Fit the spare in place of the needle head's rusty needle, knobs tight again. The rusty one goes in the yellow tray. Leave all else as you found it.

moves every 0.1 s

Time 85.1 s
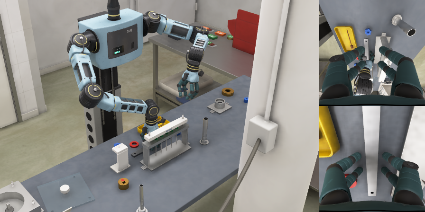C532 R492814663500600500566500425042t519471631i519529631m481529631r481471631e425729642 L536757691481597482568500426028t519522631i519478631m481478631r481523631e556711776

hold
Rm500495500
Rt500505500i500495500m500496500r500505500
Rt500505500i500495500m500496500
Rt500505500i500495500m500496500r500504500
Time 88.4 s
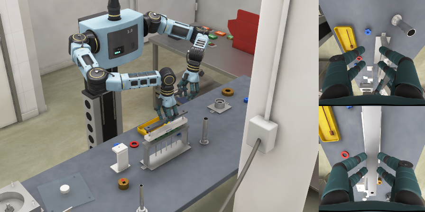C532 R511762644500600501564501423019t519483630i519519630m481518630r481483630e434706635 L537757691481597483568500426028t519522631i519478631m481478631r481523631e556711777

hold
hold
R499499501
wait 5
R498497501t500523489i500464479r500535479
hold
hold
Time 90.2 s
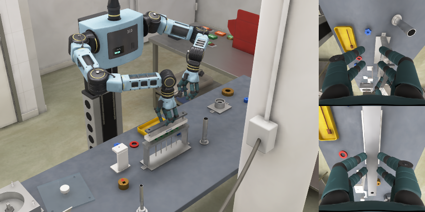C532 R511765645499600499567500425019t519483630i519518630m481518630r481483630e435707636 L537757691481597483568500426028t519522631i519478631m481478631r481523631e556711777

R498509501
R498510501
R499510500
R499509501
R499506501
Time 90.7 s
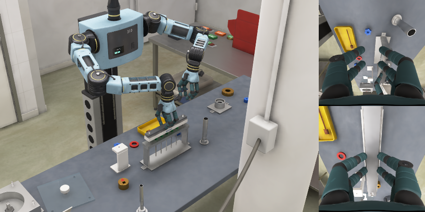C532 R511770645500600500567500426019t519483630i519518630m481518630r481483630e435709636 L536757691481597483568500426028t519522631i519478631m481478631r481523631e556711777

hold
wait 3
R498499500t500518493i500471486m500472486r500528486
Rt500506498i500490496m500490496r500510496
Rt500499500i500501500m500501500r500499500
Rt500497500i500503500m500503500r500497500
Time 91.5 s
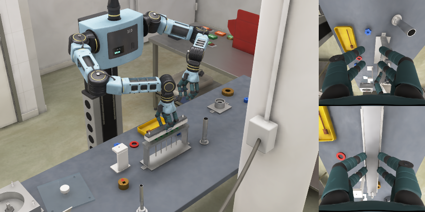C532 R511771645500600500567500426022t519482630i519520631m481520630r481482630e435710637 L537757691481597483568500426028t519522631i519478631m481478631r481523631e556711777

Rt500495500i500505500m500505500r500495500
Rt500492500i500507500m500507500r500492500
hold
Rt500496501i500503501m500503501
hold
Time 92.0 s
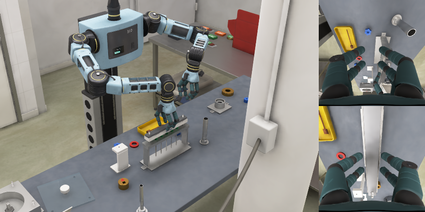C532 R511770645500600500567500426038t519473631i519527631m481527631r481473631e435710637 L537757691481597483568500426028t519522631i519478631m481478631r481523631e556711777

hold
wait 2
R499498501
R499488501
R496477502t500504500i500496500m500496500r500504501
R480472504
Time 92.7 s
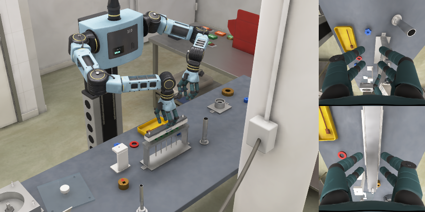C532 R510766645500600499567500426034t519475631i519525632m481525631r481474631e434708636 L537757691481597483568500426028t519522631i519478631m481478631r481523631e556711777

R461474509
R441483512500501500500t500505498i500491497m500491497r500507498
R428491515t500501500i500499500m500499500r500501500
R420497517
R418499518501501501500t500498501i500503501m500503501 L498501500501499500500
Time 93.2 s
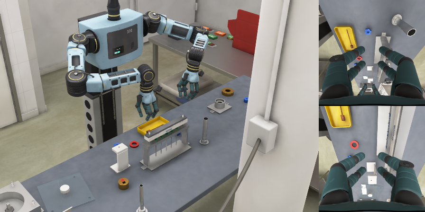C532 R484760650502600499566498425027t519478631i519521631m481521631r481478631e413706629 L536757691481597483568500426028t519522631i519478631m481478631r481523631e556711777

R417501519r500499500 L495508500503493499500
R419504519501501502500 L491518499507484498500
R424516518501501502500 L485531498511471496500
R433532516 L480544496514461495500
R453552511501501501500 L477556495514455493500
